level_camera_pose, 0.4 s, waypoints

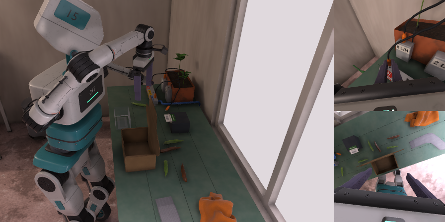R -67 622 1123, 0 100 0, -28 0 -96, 128. L -60 978 1889, 45 56 69, 84 0 -54, 14. Base. Camera 1052, 3 54 84, 100 -6 0
R483656531500600500472500404128 L485745722545556569584500446014 B500500500

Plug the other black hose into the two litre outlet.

R483655531 L485745723545557569584500446000
